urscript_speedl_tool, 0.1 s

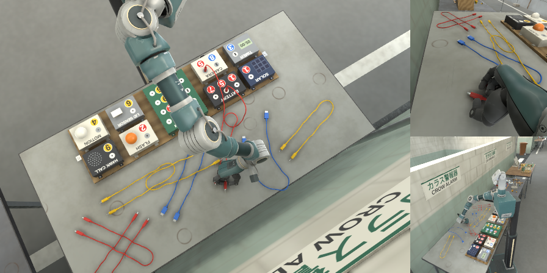R 89 1182 83, -2 86 -51, -100 0 3, 11, tips 17 29 106, 18 65 108, 7 43 75, -10 40 66, -21 39 59. Base. Camera 1187, 0 97 24, 100 0 0

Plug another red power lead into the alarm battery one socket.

speedl(in_tool([-0.009, 0.005, 0.014, 0.00, 0.00, 0.00]), a=5)
rq_move(227)
set_thumb([0.000, 0.000, 0.000])
set_index([0.000, 0.000, 0.000])
set_middle([0.000, 0.000, 0.000])
set_ring([0.000, 0.000, 0.000])
set_little([0.000, 0.000, 0.000])
set_base([0.000, 0.000, 0.00])
